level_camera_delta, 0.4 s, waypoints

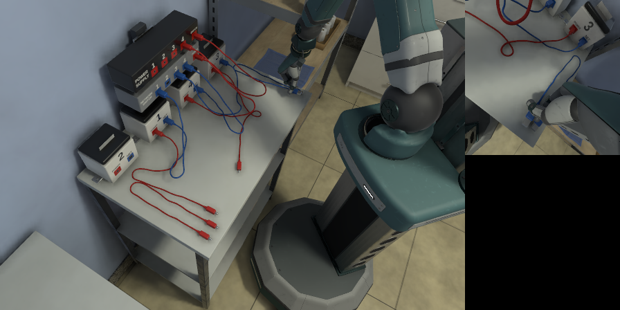R 263 802 846, 48 85 -22, -71 52 48, 0, tips 48 54 113, 20 42 118, 6 40 64. Base. Camera 841, 4 82 56, 100 -5 0

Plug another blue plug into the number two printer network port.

R497472491499491499500t489502502i500501501m500500500 B500500500
